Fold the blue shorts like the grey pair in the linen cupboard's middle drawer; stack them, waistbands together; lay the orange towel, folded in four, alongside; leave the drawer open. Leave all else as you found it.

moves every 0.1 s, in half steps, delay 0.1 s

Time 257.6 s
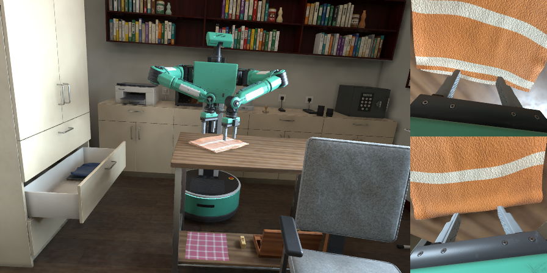C515 R513601666500600500429500430073e427517684 L545602634500600500571499570071e618510680

hold
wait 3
R502500501 L502498501
hold
R502500501
L501498503
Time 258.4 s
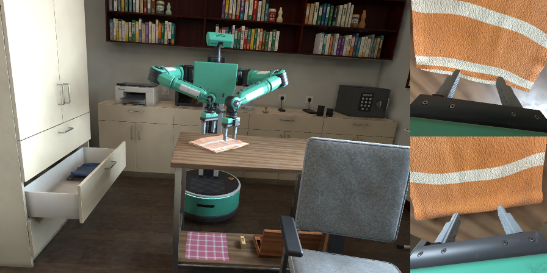C515 R514602666500600500429500430073e427517683 L545602634500600500571499571071e618510680

hold
R501500503500500500497 L501500503
R502512504 L499510504
R504524505 L500524507
R504532505 L498532506
R503534502 L498534503
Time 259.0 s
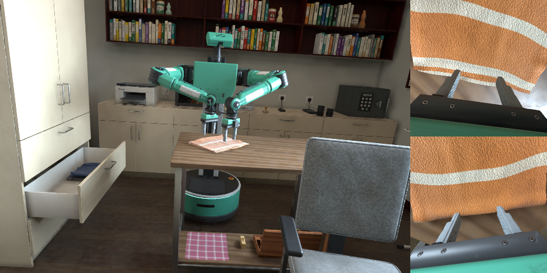C515 R514605666500600500429500430070e428519683 L545604635500600500571499571071e618512680

R502530501e508518498 L499530502
R499526502e506512499 L502526501
R499518502 L502520501
R498516503 L499514502
L499506502499500502497
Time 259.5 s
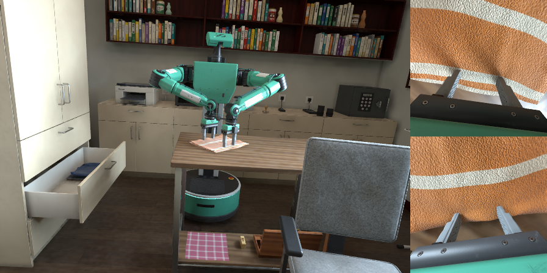C515 R515612666500600500429500430070e429523683 L545613635500600501571499571071e616517679

R499506502 L499504502500500500509
hold
hold
L501504503
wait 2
R499506502500500500494 L501504503500500500494
